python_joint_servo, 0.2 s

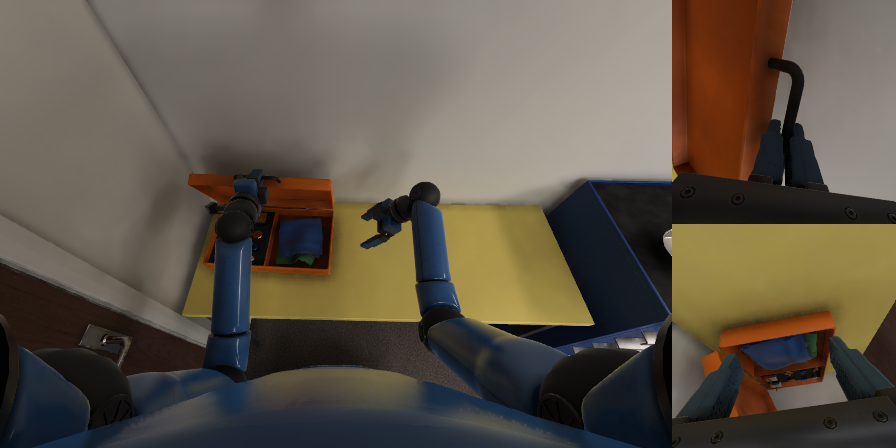R joints 1 16 86 36 -98 -81, 548 -95 149, 4 58 -81, -100 7 0, 91. L joints 1 0 115 1 -43 -91, 633 217 303, 95 -1 -31, 31 -1 95, 10. Torso joints 774. Base. Head 0 57. Camera 104 -1 886, 54 0 -84, 0 -100 0
right.servo_j([0.018, 0.287, 1.499, 0.626, -1.714, -1.405])
right.gripper.move(0.091)
left.servo_j([0.010, -0.008, 2.010, 0.023, -0.745, -1.596])
left.gripper.move(0.010)
torso.move(0.774)
base.move(0.000, 0.000, 0.000)
head.move(0.000, 1.001)

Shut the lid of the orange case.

right.servo_j([0.016, 0.281, 1.509, 0.626, -1.715, -1.403])
left.servo_j([0.012, -0.015, 2.015, 0.029, -0.736, -1.594])
